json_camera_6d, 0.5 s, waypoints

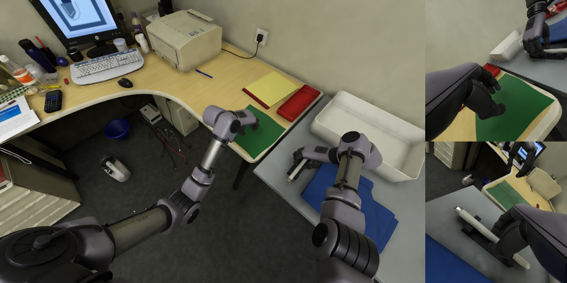R 393 101 700, 0 53 85, -77 -54 33, 21, tips 15 28 124, 22 64 125, 5 65 125, -12 64 122, -32 64 110. L 159 -49 703, 27 39 88, -86 50 4, 32, tips 15 -23 124, 23 -70 125, 5 -70 125, -13 -71 122, -33 -71 109. Base. Camera 676, 0 -52 -85
{"right": {"position": [0.393, 0.101, 0.700], "rotation": [-0.633, 0.658, -0.407, -0.774, -0.539, 0.333], "gripper": 0.021, "thumb": [0.015, 0.028, 0.124], "index": [0.022, 0.064, 0.125], "middle": [0.005, 0.065, 0.125], "ring": [-0.012, 0.064, 0.122], "little": [-0.032, 0.064, 0.110]}, "left": {"position": [0.159, -0.049, 0.703], "rotation": [0.430, 0.771, -0.470, -0.862, 0.505, 0.038], "gripper": 0.032, "thumb": [0.015, -0.023, 0.124], "index": [0.023, -0.070, 0.125], "middle": [0.005, -0.070, 0.125], "ring": [-0.013, -0.071, 0.122], "little": [-0.033, -0.071, 0.109]}, "base": [0.000, 0.000, 0.000]}

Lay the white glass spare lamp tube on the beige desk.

{"right": {"position": [0.393, 0.101, 0.701], "rotation": [-0.633, 0.658, -0.407, -0.774, -0.539, 0.333], "gripper": 0.012, "thumb": [0.015, 0.030, 0.124], "index": [0.022, 0.061, 0.125], "middle": [0.005, 0.057, 0.125], "ring": [-0.011, 0.053, 0.122], "little": [-0.030, 0.053, 0.110]}, "left": {"position": [0.159, -0.049, 0.703], "rotation": [0.430, 0.771, -0.470, -0.862, 0.505, 0.038], "gripper": 0.032, "thumb": [0.015, -0.023, 0.124], "index": [0.022, -0.070, 0.126], "middle": [0.005, -0.070, 0.125], "ring": [-0.013, -0.070, 0.122], "little": [-0.033, -0.071, 0.109]}, "base": [0.000, 0.000, 0.000]}
